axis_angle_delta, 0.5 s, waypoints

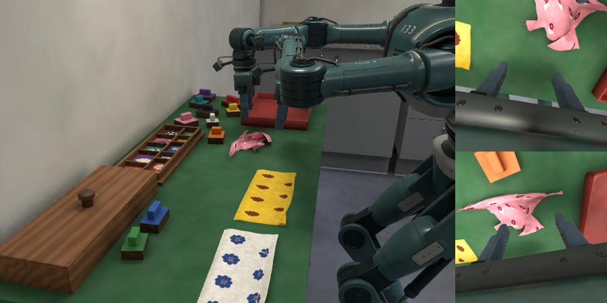R 526 -31 95, -8 0 -100, 6 -100 0, 74. L 412 45 96, 8 0 -100, 1 -100 0, 73. Base. Camera 275 1178 490, 23 -89 -40, -97 -25 0

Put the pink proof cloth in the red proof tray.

right position: 0.6 -0.2 -0.9; rotation: 0.00 0.01 -1.00 1.5; gripper: 8.0
left position: -0.5 -0.3 0.0; rotation: 0.31 0.01 -0.95 10.6; gripper: 6.3
